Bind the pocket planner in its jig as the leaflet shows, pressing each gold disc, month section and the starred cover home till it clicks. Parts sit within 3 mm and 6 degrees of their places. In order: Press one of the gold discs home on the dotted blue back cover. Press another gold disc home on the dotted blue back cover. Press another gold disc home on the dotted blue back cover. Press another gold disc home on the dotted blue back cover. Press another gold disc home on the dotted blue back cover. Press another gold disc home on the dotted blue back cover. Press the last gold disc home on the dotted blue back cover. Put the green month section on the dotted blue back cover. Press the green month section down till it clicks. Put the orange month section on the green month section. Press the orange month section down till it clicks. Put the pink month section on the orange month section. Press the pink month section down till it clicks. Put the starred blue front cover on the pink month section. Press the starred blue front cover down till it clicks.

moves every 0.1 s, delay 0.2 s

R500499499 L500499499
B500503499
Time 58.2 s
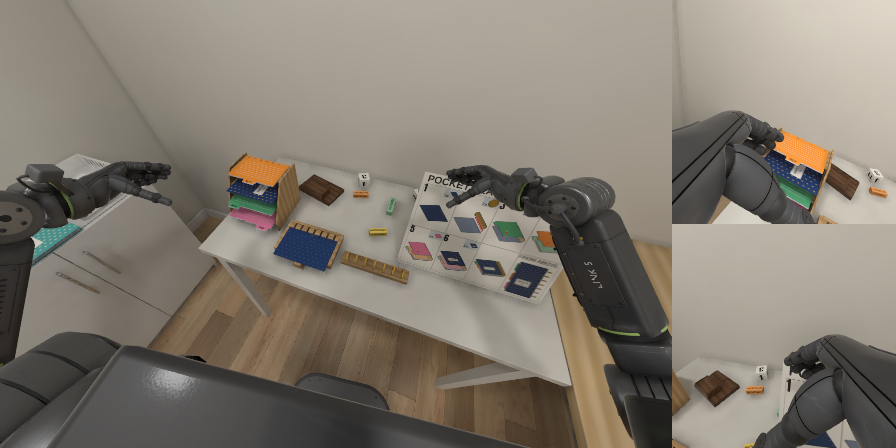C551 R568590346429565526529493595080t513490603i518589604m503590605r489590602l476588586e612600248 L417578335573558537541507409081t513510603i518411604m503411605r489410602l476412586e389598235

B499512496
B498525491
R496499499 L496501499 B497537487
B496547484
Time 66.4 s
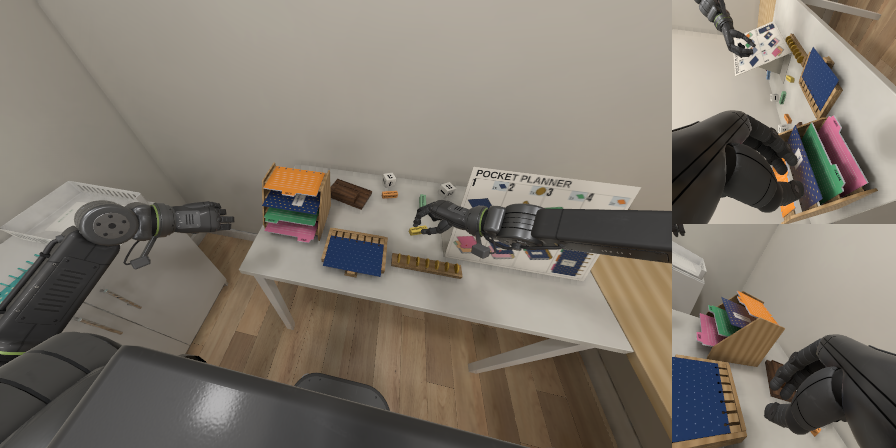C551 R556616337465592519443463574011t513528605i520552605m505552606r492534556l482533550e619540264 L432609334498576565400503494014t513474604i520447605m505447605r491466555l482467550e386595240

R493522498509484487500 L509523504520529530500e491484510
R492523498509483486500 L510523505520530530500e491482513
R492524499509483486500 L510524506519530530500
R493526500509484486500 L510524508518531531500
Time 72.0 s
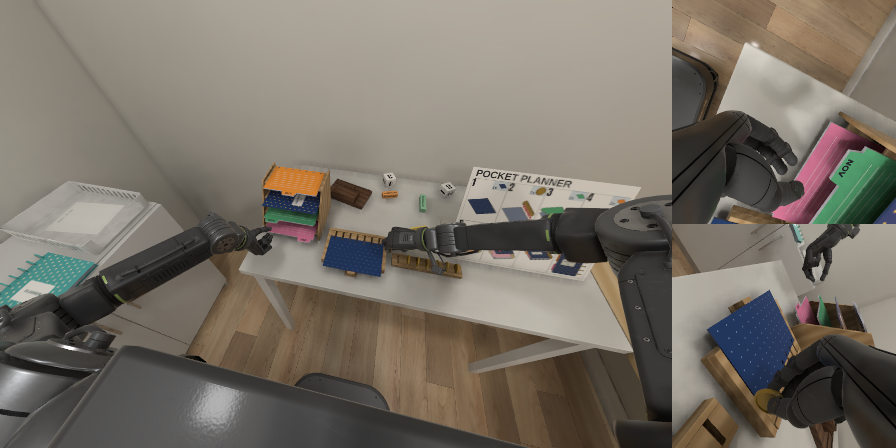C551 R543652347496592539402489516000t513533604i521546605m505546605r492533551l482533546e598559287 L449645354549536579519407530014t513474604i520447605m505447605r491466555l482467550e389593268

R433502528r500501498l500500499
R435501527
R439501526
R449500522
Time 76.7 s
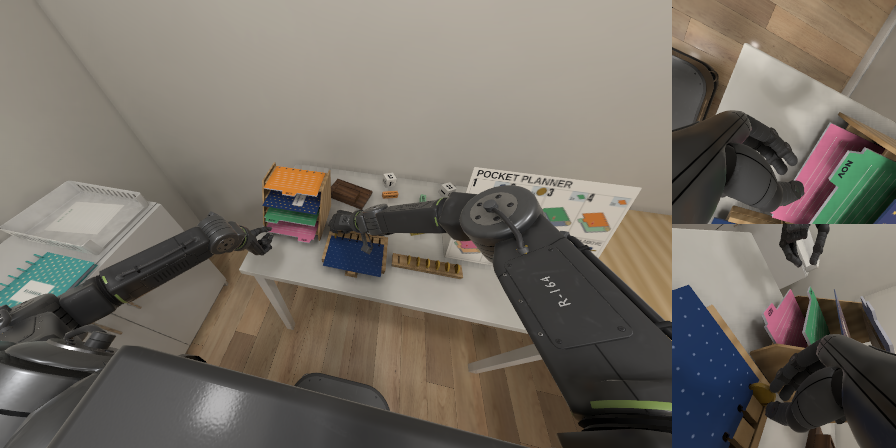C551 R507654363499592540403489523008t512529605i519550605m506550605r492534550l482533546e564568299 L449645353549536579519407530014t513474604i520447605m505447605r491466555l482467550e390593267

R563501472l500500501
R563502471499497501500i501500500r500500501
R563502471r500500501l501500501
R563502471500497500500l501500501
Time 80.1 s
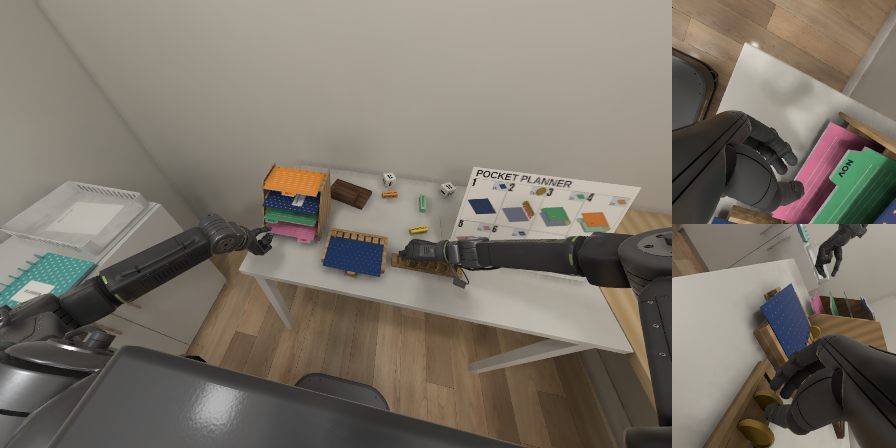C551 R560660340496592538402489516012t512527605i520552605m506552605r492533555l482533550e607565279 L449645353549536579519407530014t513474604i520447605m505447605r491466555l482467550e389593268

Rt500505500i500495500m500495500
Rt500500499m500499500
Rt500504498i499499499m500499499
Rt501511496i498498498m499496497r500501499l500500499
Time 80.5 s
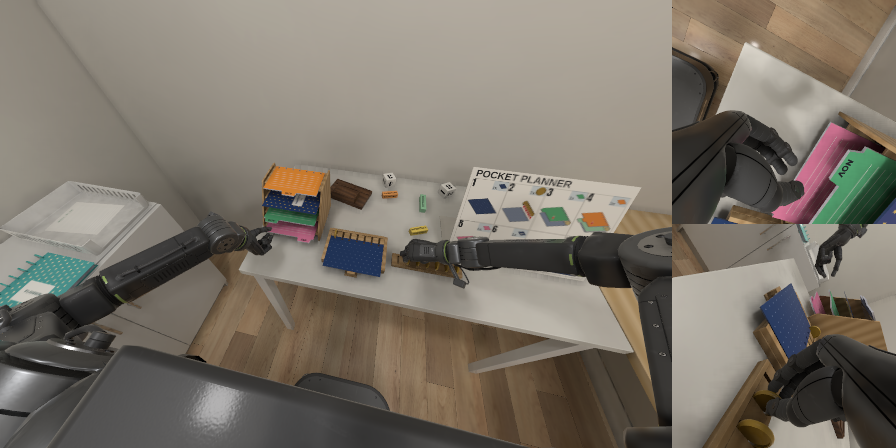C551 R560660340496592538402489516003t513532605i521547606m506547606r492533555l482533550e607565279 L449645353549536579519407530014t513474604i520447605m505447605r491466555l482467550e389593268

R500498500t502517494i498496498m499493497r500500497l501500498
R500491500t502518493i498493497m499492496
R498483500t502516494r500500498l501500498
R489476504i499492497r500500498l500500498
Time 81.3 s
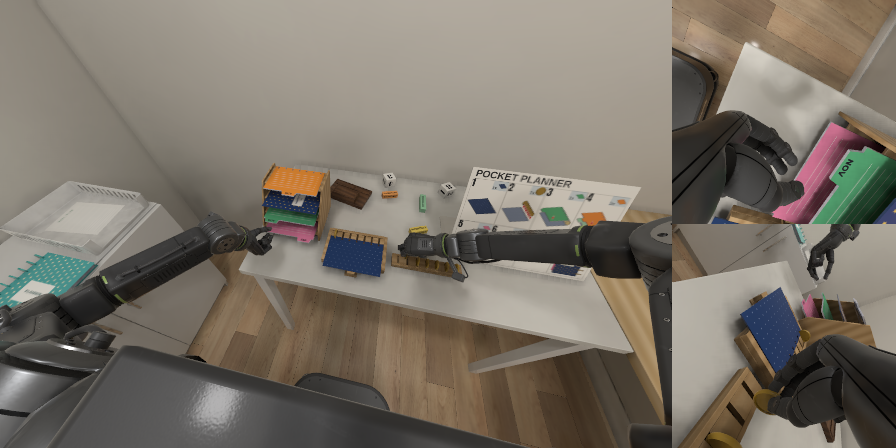C551 R556653342496592538402489516000t513534604i520547605m505547605r492533551l482533547e607560280 L449645354549536579519407530014t513474604i520447605m505447605r491466555l482467550e389593268

R433501529
R432502529500501501500
R431502529r500501499l500500498
R434502528
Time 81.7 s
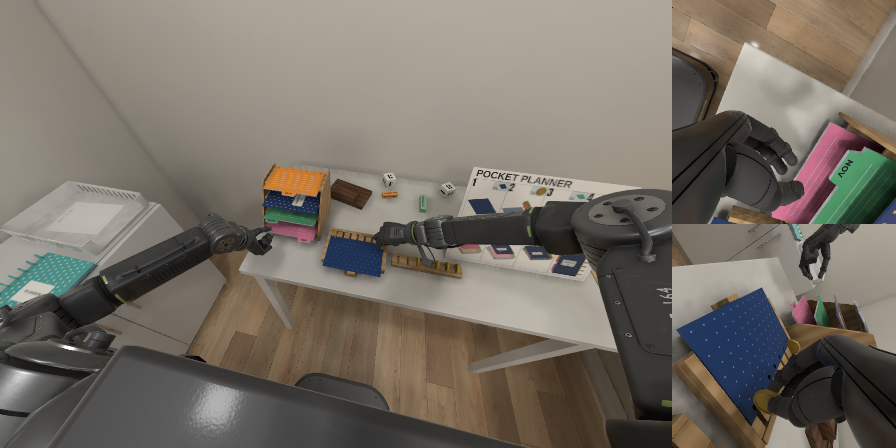C551 R537652351496593538402489516000t513534604i520547605m505547605r492533549l483534545e595560289 L449645353549536579519407530014t513474604i520447605m505447605r491466555l482467550e389593267

R438502526
R448501522501500500500
R459500517t501515494r500501499l500501500
R475500510
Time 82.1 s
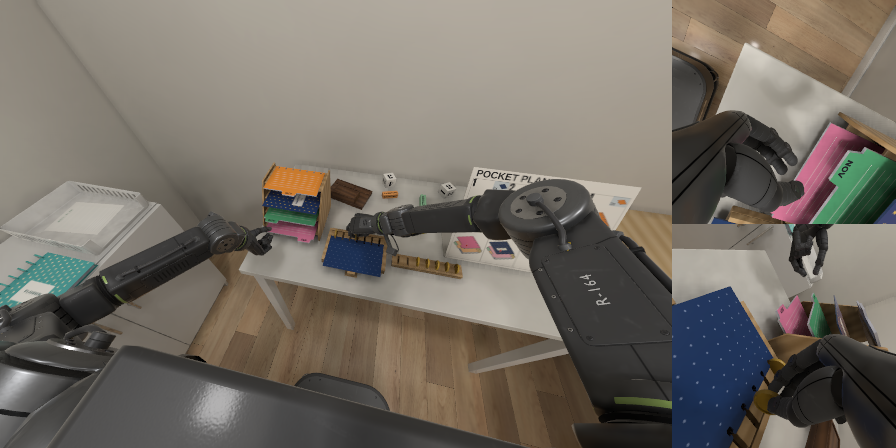C551 R517653360496593537402489517000t513534604i520547605m505547605r492534548l482534543e576563297 L449645353549536579519407530014t513474604i520447605m505447605r491466555l482467550e389593267

R487500505
hold
Rr499501499
hold
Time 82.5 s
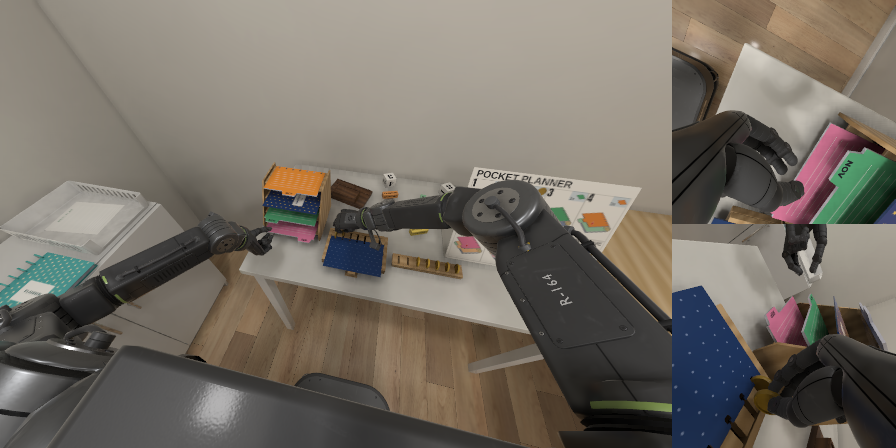C551 R508654364496593537402489516000t512534604i520547605m505547605r492535548l482535543e565565299 L449645353549536579519407530014t513474604i520447605m505447605r491466555l482467550e390593267

hold
R502502498
R503506498500501501500
R503509498
R502510499
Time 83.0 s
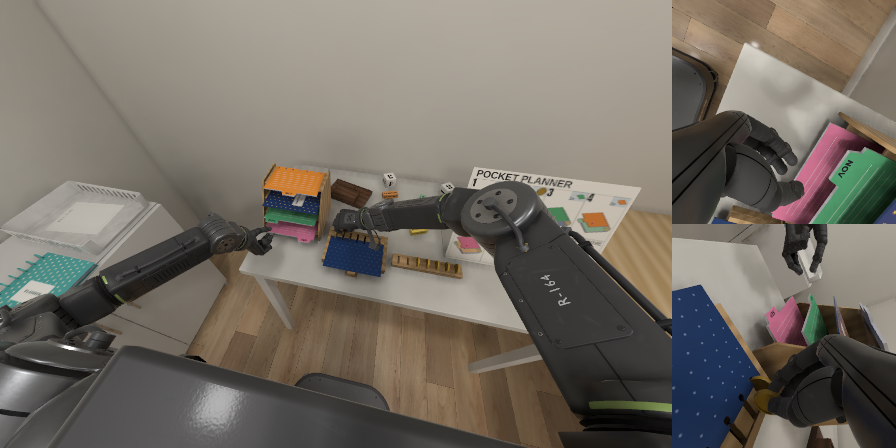C551 R508654364495593538402489516000t512534604i520547605m505547605r491536547l482535543e564566299 L449645353549536579519407530014t513474604i520447605m505447605r491466555l482467550e390593267

R501509498
R500508498
R500507498
R500507498
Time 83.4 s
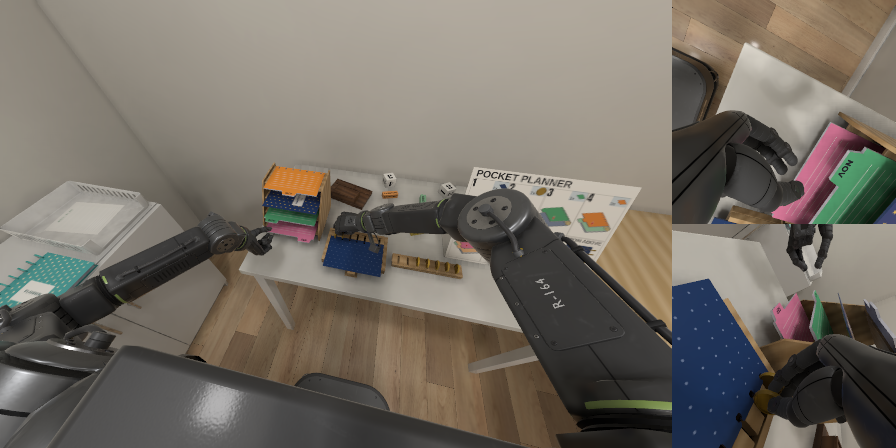C551 R508657364495593538402488517000t512534604i520547605m505547605r491536547l482535543e564569299 L449645353549536579519407530014t513474604i520447605m505447605r491466555l482467550e389593267

hold
R501502499
R501499499
R501497499
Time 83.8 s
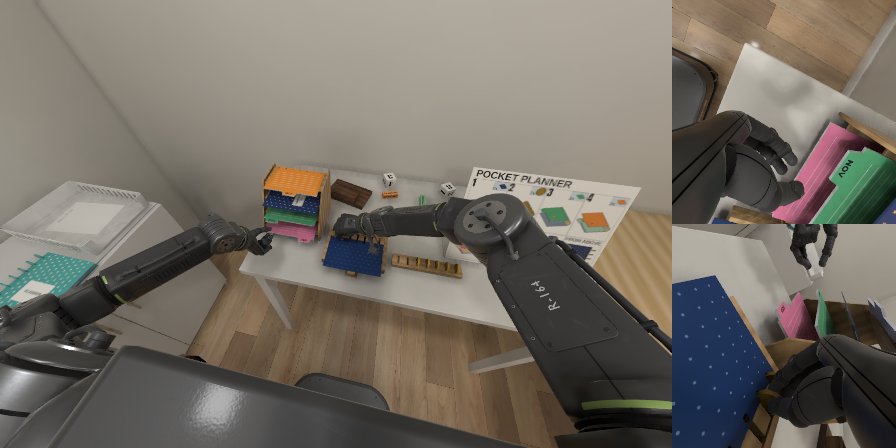C551 R508659364495592538402488517000t512534604i520547605m505547605r491536547l482535543e563571299 L449645353549536579519407530014t513474604i520447605m505447605r491466555l482467550e389593268

R501496499
hold
hold
hold
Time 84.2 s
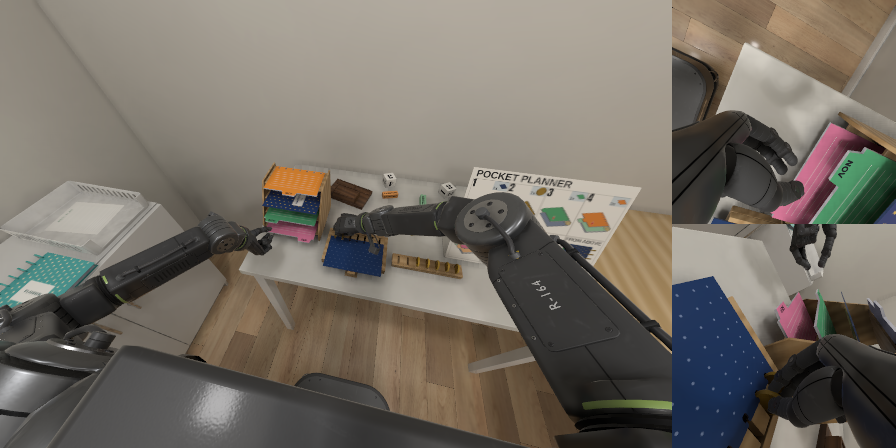C551 R508658364495593538402488517000t512534604i520547605m505547605r491536547l482535543e563570298 L449645353549536579519407530014t513474604i520447605m505447605r491466555l482467550e390593267

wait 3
R501500499t501511496i499494498m500494497
R501501499t500504499i500498499m500498499
Rt500499500i500501500m500501500
R500501498t500499500
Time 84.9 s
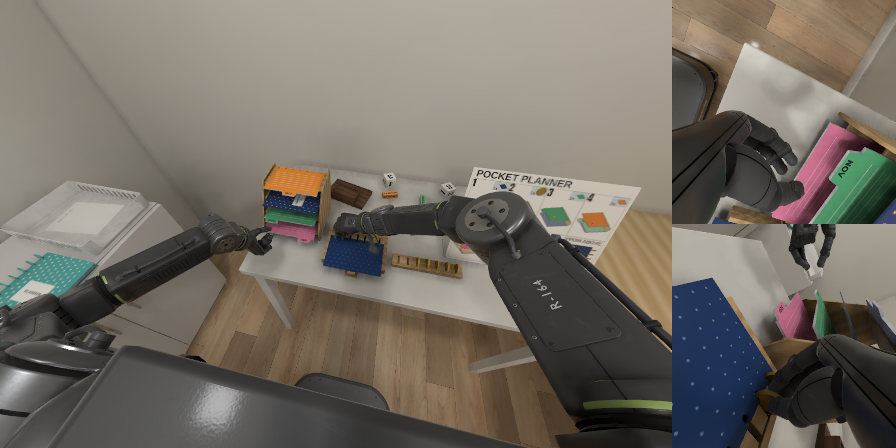C551 R508658364495593538402488517001t512533604i520547605m505547605r491536547l482535543e563570298 L449645353549536579519407530014t513474604i520447605m505447605r491466555l482467550e389593267

Rt500498500i500502500m500502500
R500499499i500502500
R501492499
R503485498i499500500
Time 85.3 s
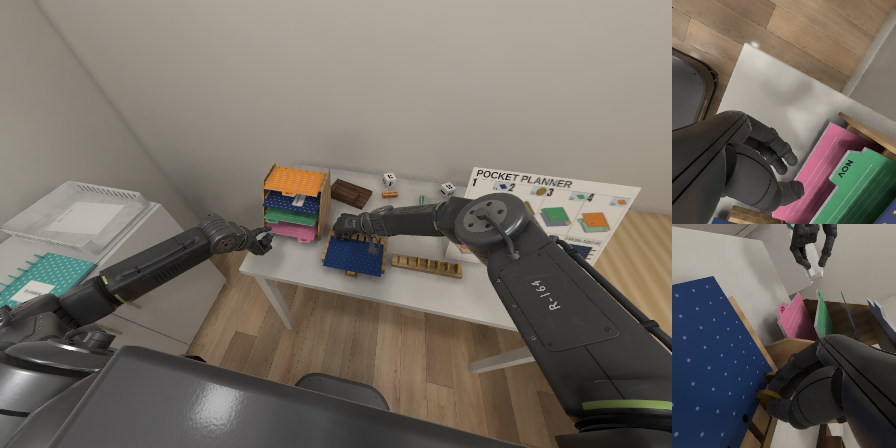C551 R508659364495593538402488517004t512531605i520548605m505548605r491536547l482535543e563571299 L449645353549536579519407530014t513474604i520447605m505447605r491466555l482467550e389593268

R515481493i500499500
R529482486t500499500r500499503l500500502
R545488480t500498500i500501500l500499503
R555495475i500501500r500499506l500498505
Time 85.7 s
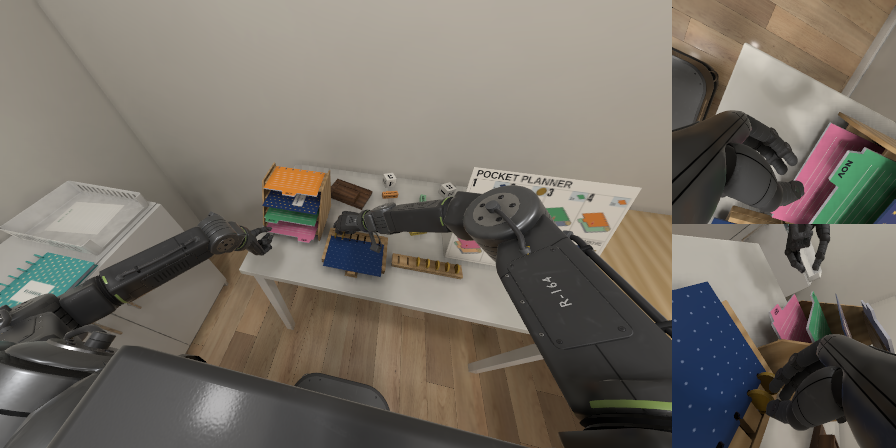C551 R510655363495592538402488517006t512531605i520549605m505549605r491536547l482535543e566567299 L449645353549536579519407530014t513474604i520447605m505447605r491466555l482467550e390593267

R561500473r500499504
R563502472r500500503l500500502
R563502472m500501500r500500502l501500501
R564503472499499499500l501500501
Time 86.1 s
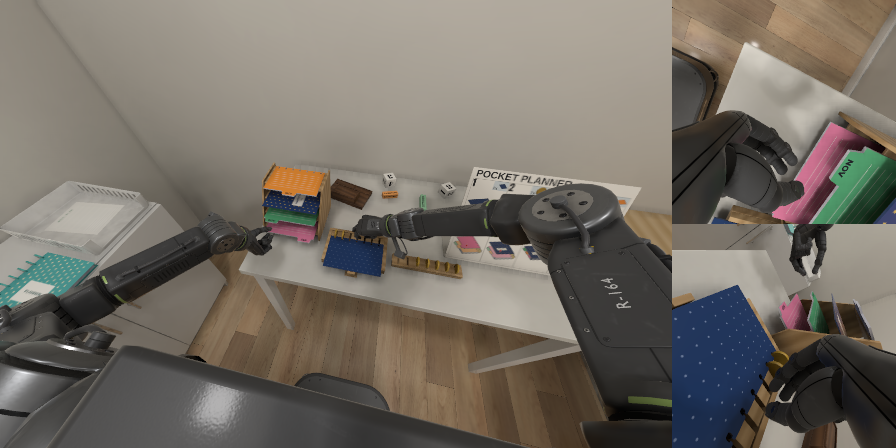C551 R527653356495592538402488517008t512529605i520550605m505549605r491534553l482533548e582563295 L449645353549536579519407530014t513474604i520447605m505447605r491466555l482467550e389593267

R564503471
R564503471r500500501l500500501
R560504473l500500501
R555503475
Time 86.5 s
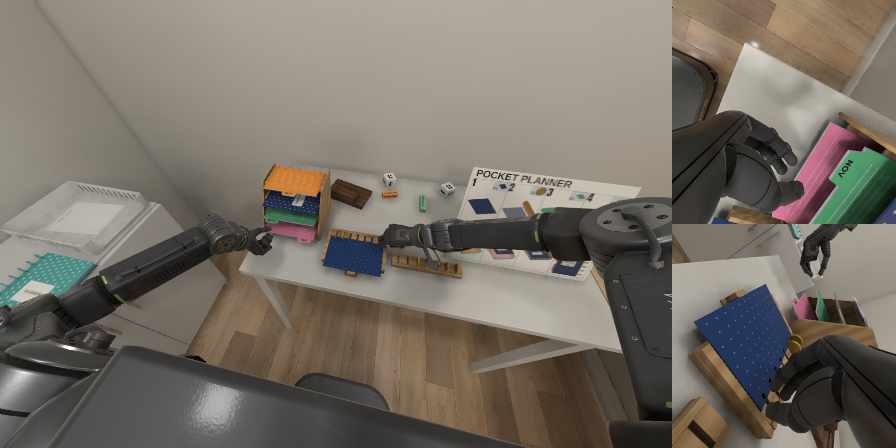C551 R546654348496592538402488517008t512529605i520550605m505550605r491534554l482533549e597562287 L449645353549536579519407530014t513474604i520447605m505447605r491466555l482467550e389593268

R547503479r500499501
R538502483
R525501489
hold
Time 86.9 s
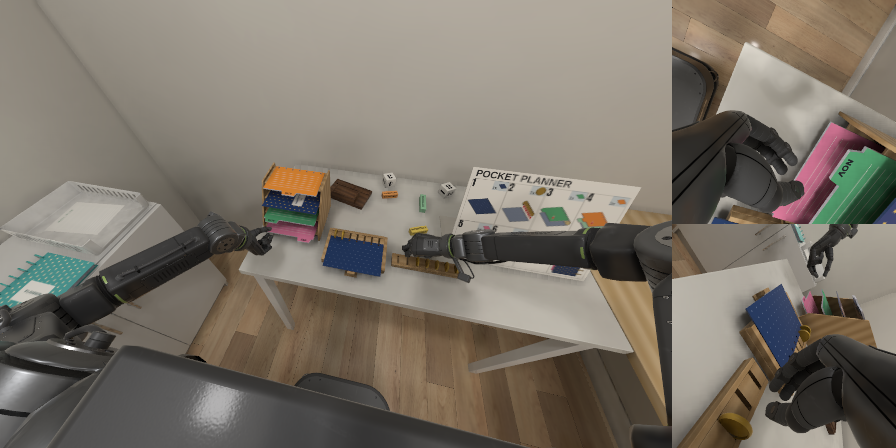C551 R563655340495593538402488517008t512529605i520550605m505550605r491534555l482533550e608560279 L449645353549536579519407530014t513474604i520447605m505447605r491466555l482467550e389593268

hold
hold
hold
R500505498t500498500i500502500m500501500
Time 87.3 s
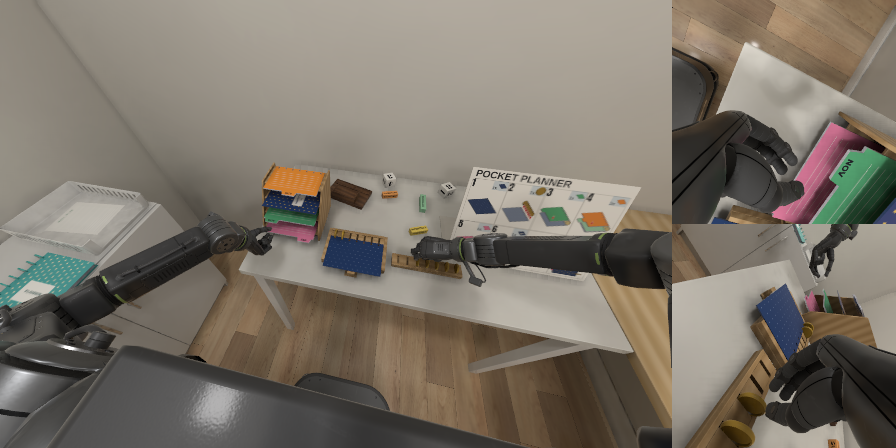C551 R568655339496593537402489517008t512529605i520550605m505550605r491534556l482533550e611560276 L449645353549536579519407530014t513474604i520447605m505447605r491466555l482467550e389593268

R500510498
R500513498
R500513498m500501500
R500509498
hold
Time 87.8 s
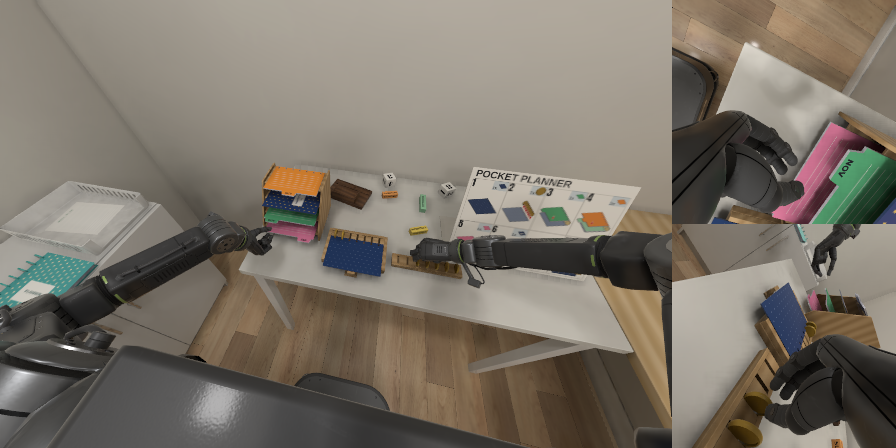C551 R568657338496593537402489517011t512527605i520552605m505551605r491534556l482533550e610562276 L449645353549536579519407530014t513474604i520447605m505447605r491466555l482467550e389593268

hold
R500500499
hold
hold
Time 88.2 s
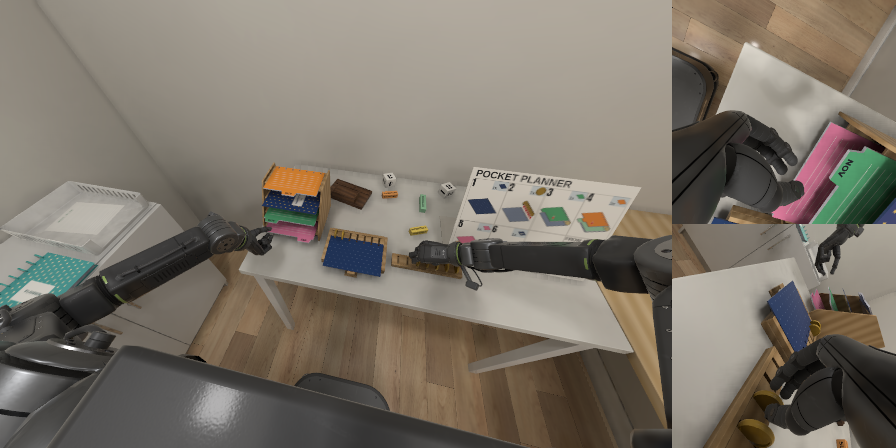C551 R568660338496593537402489517012t512527604i520552605m505552605r491534556l482533550e610564276 L449645353549536579519407530014t513474604i520447605m505447605r491466555l482467550e389593268

Rt501505500i500496500m500495500
R500499499500499500500
Rt500505500i500496500m500495500
Rt500505500i500495500m500495500
Rt500501500m500495500
Ri500497500m500499499
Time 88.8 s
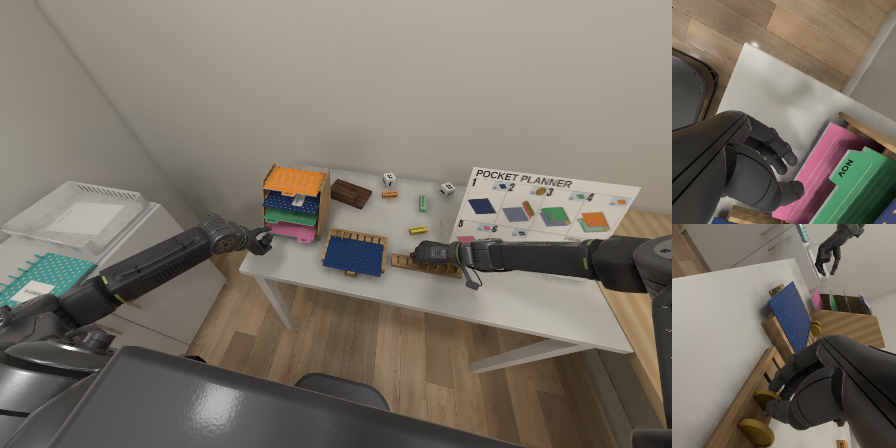C551 R568660338495593537402489516005t513531605i520549605m505548605r491534556l482533550e610564277 L449645353549536579519407530014t513474604i520447605m505447605r491466555l482467550e389593268

Rt501508497i499498499m499497498r500500499
R500499499t502516494i498496498m499495497r500500497l500500498
R500492499t502519492i498494497m499493496l501500498
R498483500t502517493
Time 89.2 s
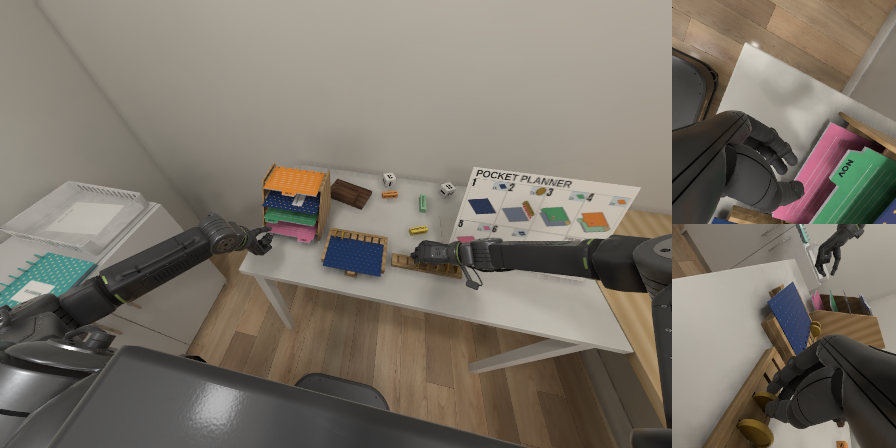C551 R568660338495593537402489516002t513531605i521546606m505546605r491534556l482533550e610564277 L449645353549536579519407530014t513474604i520447605m505447605r491466555l482467550e389593268

R488476505i498492497m500492496r500500498l501501498
R475474511r500500498
R457481518r500500498l500500498
R444490524t501516494r500500498l500500498
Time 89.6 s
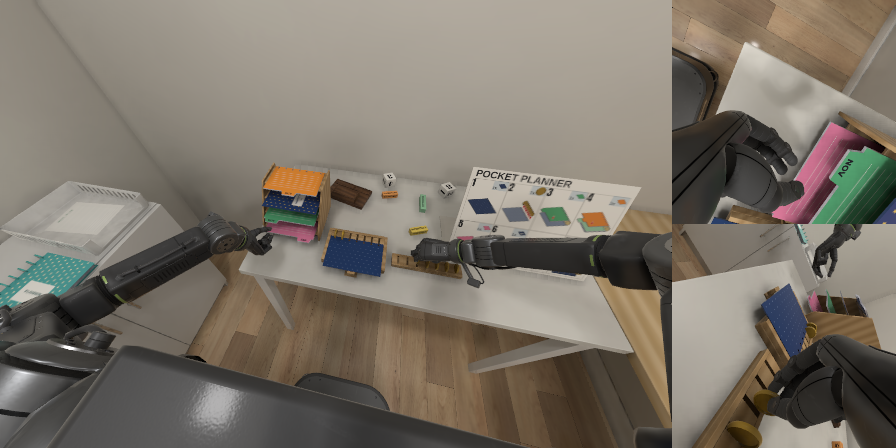C551 R567656339496593537402489516000t513533604i520547605m505546605r492534553l483533548e610560277 L449645353549536579519407530014t513474604i520447605m505447605r491466555l482467550e389593268

R435498528
R431502529r500500498l500500498
R430502530
R430502529
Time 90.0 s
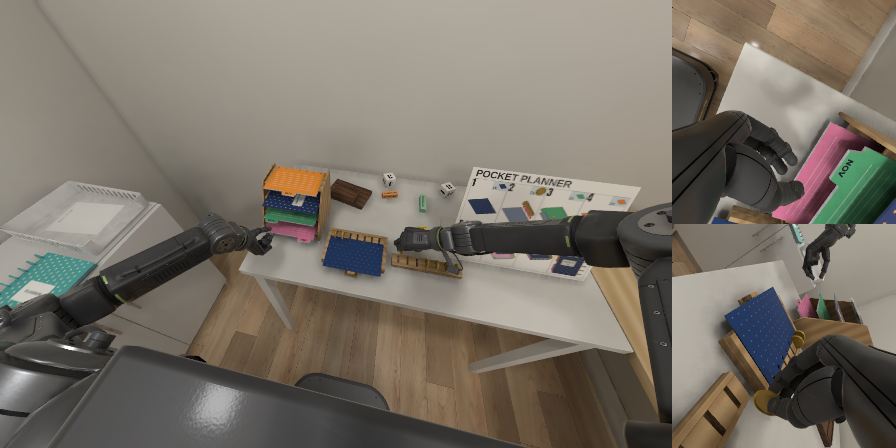C551 R554652344495593537402489516000t513533604i519546605m506546605r492533551l482534545e602558284 L449645354549536579519407530014t513474604i520447605m505447605r491466555l482467550e389593268

R433502528r500501499l500501499
R437502526
R447501522
R458501517
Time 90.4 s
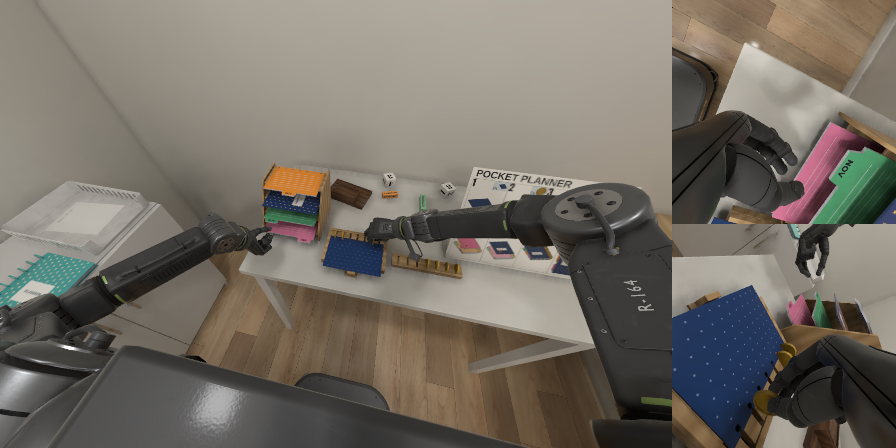C551 R530653355495593536402489516000t513533604i519547605m506546605r492534549l482534544e585562294 L449645353549536579519407530014t513474604i520447605m505447605r491466555l482467550e389593267

R474499511r500501499l500501499
R487499505
hold
hold
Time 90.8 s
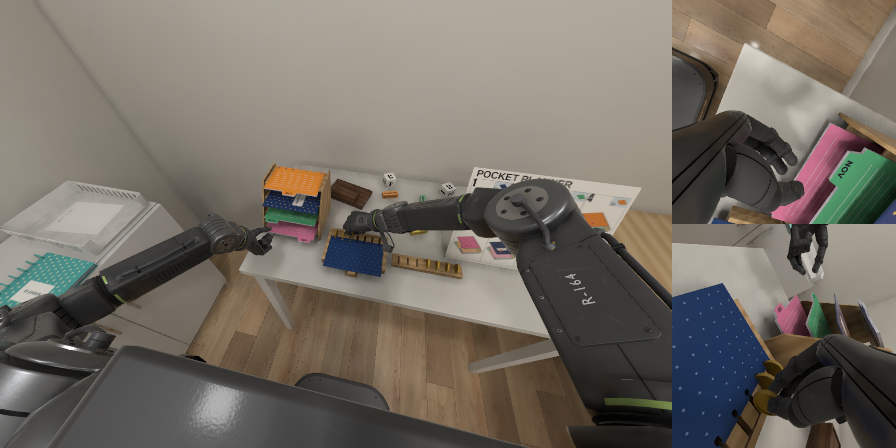C551 R515653361495593536402489516000t513533604i519547605m506546605r492534548l482535543e571564298 L449645353549536579519407530014t513474604i520447605m505447605r491466555l482467550e390593267

hold
hold
R501503499500499500500
R502506499500498500500
R502509499
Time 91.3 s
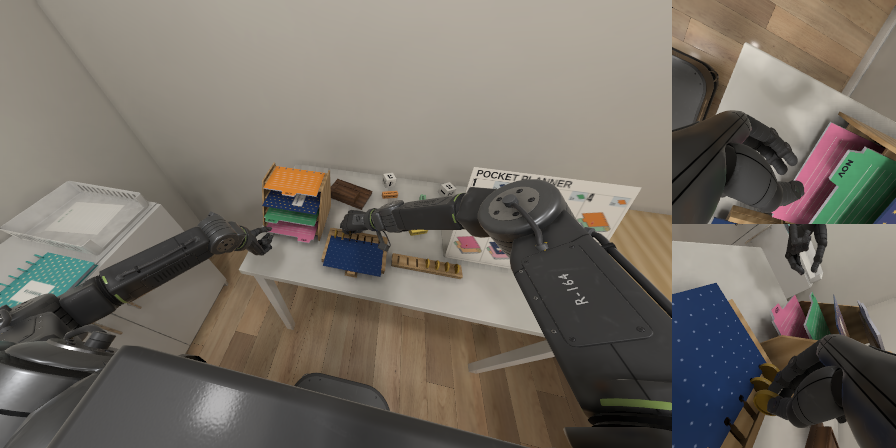C551 R514653362495593537402489516000t513533604i519547605m506546605r492535547l482535542e569565299 L449645353549536579519407530014t513474604i520447605m505447605r491466555l482467550e389593267

R502509499
R501509499
R501509498
R501508498
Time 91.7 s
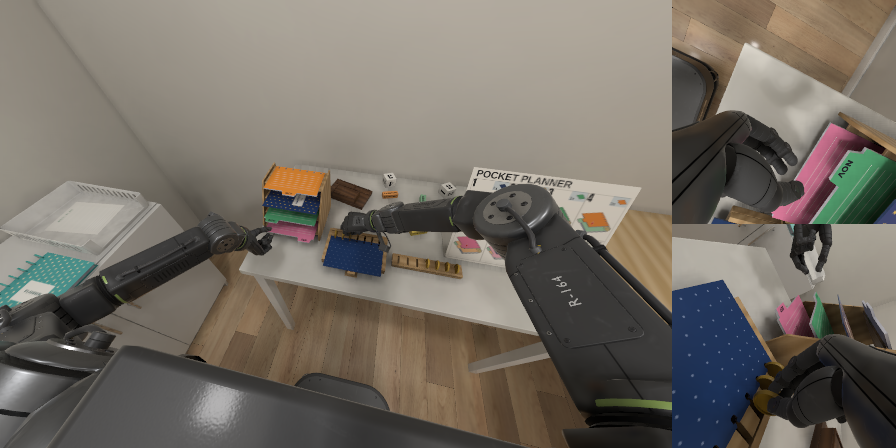C551 R514656362495593537402489514000t513533604i519547605m506546605r492535547l482535542e568567298 L449645353549536579519407530014t513474604i520447605m505447605r491466555l482467550e389593267

R501506499
R500504499
Rt500515494i499492497r500501499
R501499499
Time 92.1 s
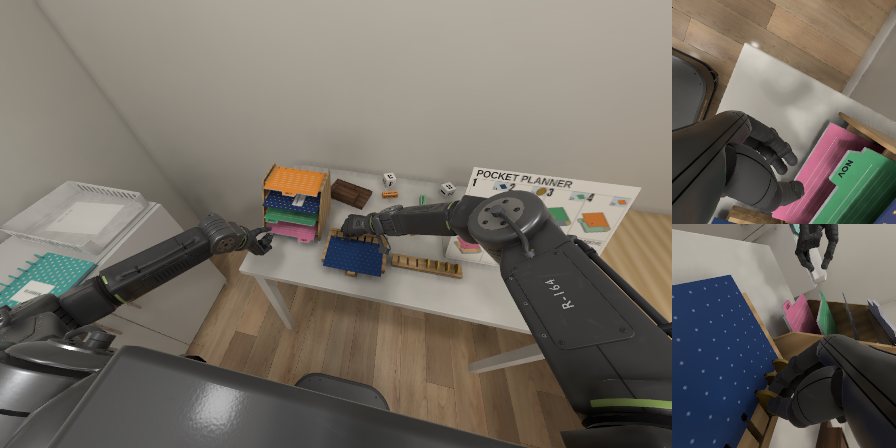C551 R514659362495593537402489514000t513533604i519546605m506546605r492535547l482535542e568569298 L449645353549536579519407530014t513474604i520447605m505447605r491466555l482467550e389593267

R501497499
R501496499
hold
hold
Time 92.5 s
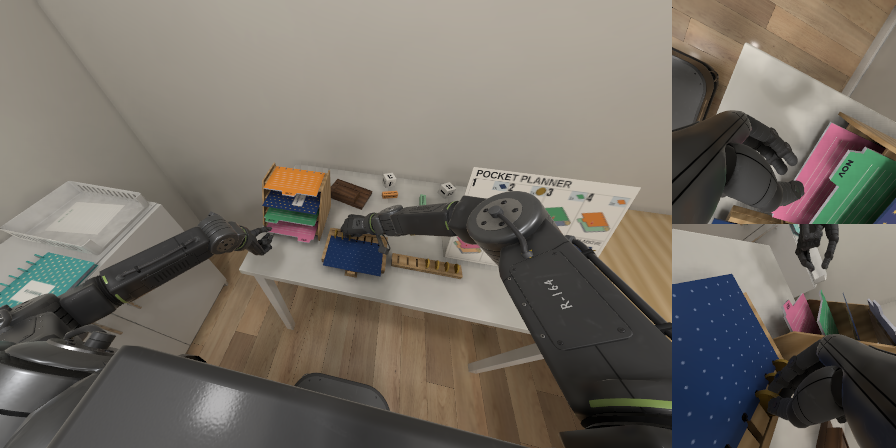C551 R514659362495593537402489514000t512533604i520546605m506546605r492536547l482535542e568569298 L449645354549536579519407530014t513474604i520447605m505447605r491466555l482467550e389593268

hold
hold
hold
hold
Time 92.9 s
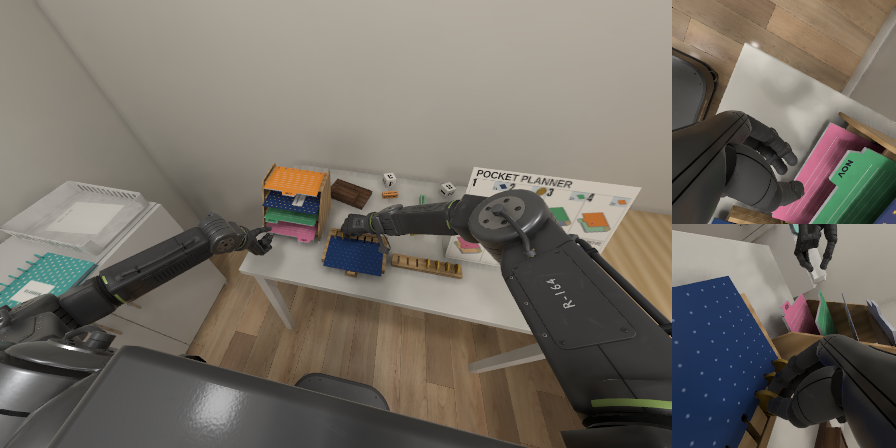C551 R514658362495593537402489514000t512533604i520546605m506546605r492536547l482535542e568569298 L449645353549536579519407530014t513474604i520447605m505447605r491466555l482467550e389593267

R500500498t500508497i499496498m499496498
R501501498t501500500i500499500m500499500
R501502498t500499500i500501500m500501500
Rt500499500i500502500m500502500
Rt500498500i500503500m500503500
R500499499
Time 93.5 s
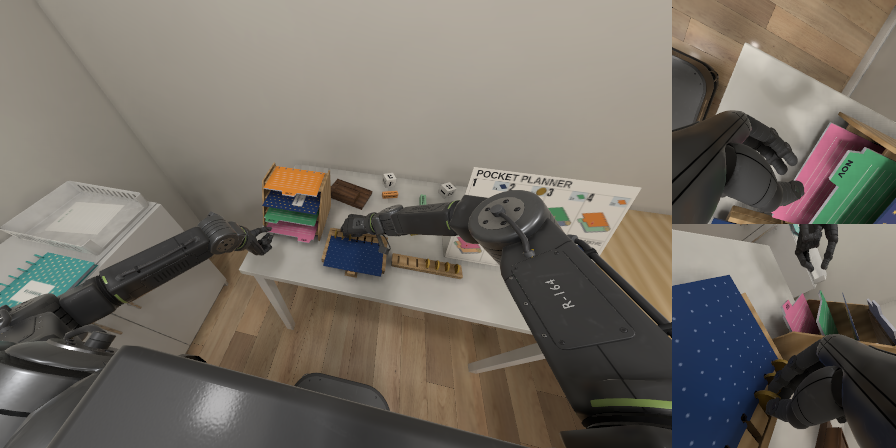C551 R514658362495593537402489514003t513531605i520547606m506547606r492536547l482535542e568569298 L449645353549536579519407530014t513474604i520447605m505447605r491466555l482467550e389593267

R500492499
R503485498t500499500m500501500r500499503l500499503
R515481492l500499502
R530481486r500498506l501498505
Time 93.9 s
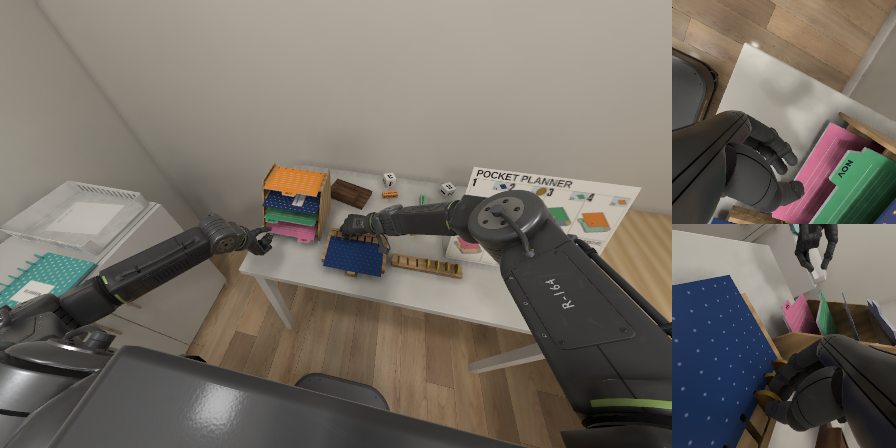C551 R514658362495593537402489514007t513530605i520550606m506549606r492536547l482535542e568569298 L449645353549536579519407530014t513474604i520447605m505447605r491466555l482467550e389593267

R546488480m499500500r500499503l500499502
R556495476l501498503
R562500473r500500502l501499502
R564502471499501500500l501499502
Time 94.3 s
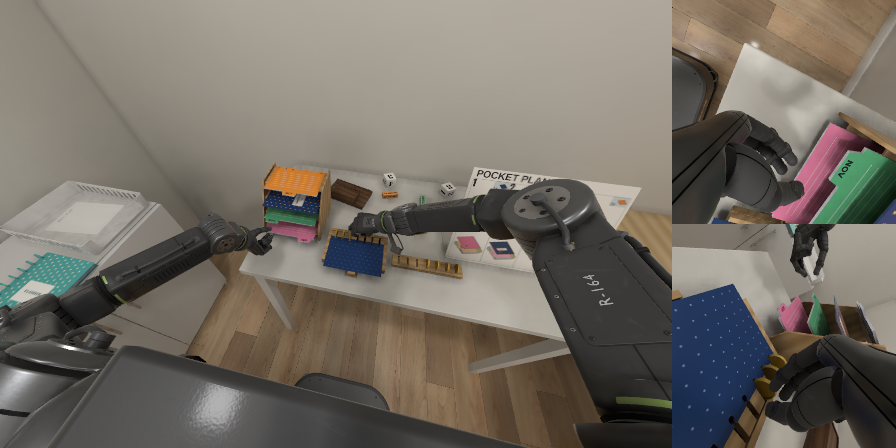C551 R524653358495593537402489514008t513529605i520550606m506550606r492534552l482533547e577563297 L449645353549536579519407530014t513474604i520447605m505447605r491466555l482467550e390593267

R565503471
R565503471499501501500r500500502l500500501
R566504471
R565504472
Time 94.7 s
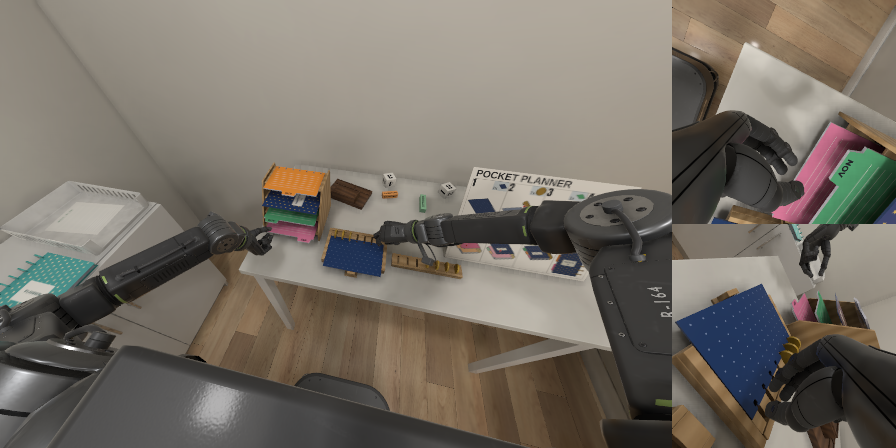C551 R543653350495593537402489515008t513529605i520550606m505550606r492534554l483532549e593561290 L449645353549536579519407530014t513474604i520447605m505447605r491466555l482467550e389593267

R562504473l500500501
R555503476499501500500
R547503479
R538502483l500501500
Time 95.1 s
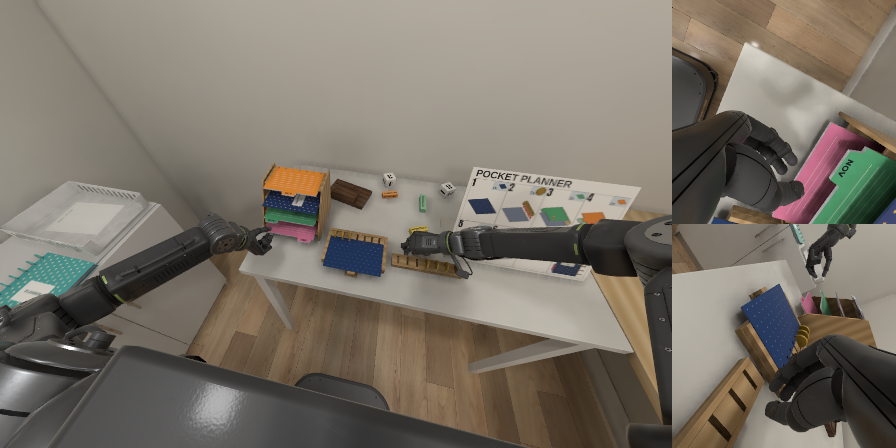C551 R561654343494593537402488516008t513529605i520550606m505550606r492534555l482532549e606560281 L449645353549536579519407530014t513474604i520447605m505447605r491466555l482467550e389593268

R525501488
hold
hold
hold
